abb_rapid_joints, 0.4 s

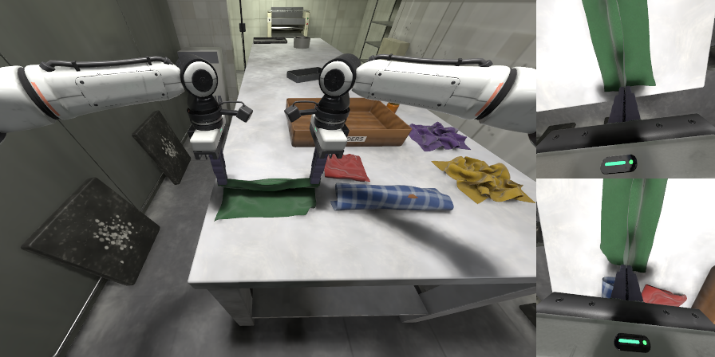R joints 102 28 -99 84 102 -89 -35, 509 -132 74, -2 0 -100, 100 1 -2, 2. L joints 103 28 -99 85 103 -88 -33, 506 128 74, -2 0 -100, -100 -1 2, 2. Torso joints 398. Base. Head 0 45. Camera 151 0 429, 71 0 -71, 0 -100 0
T_ROB_R: MoveAbsJ [102.4,27.7,-99.1,84.4,102.0,-88.5,-34.9], vmax, fine, tool0;
T_ROB_R: g_MoveTo 2.0;
T_ROB_L: MoveAbsJ [102.7,27.6,-99.4,85.1,102.5,-87.9,-33.4], vmax, fine, tool0;
T_ROB_L: g_MoveTo 1.9;
Set_torso [397.5];
Set_base [0.0,0.0,0.0];
Set_head [-0.1,44.9];

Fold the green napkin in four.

T_ROB_R: MoveAbsJ [100.2,27.8,-99.0,84.3,104.8,-90.5,-35.0], vmax, fine, tool0;
T_ROB_R: g_MoveTo 0.0;
T_ROB_L: MoveAbsJ [101.6,27.5,-101.0,85.1,106.3,-88.9,-33.7], vmax, fine, tool0;
T_ROB_L: g_MoveTo 0.0;
Set_head [-0.2,44.9];
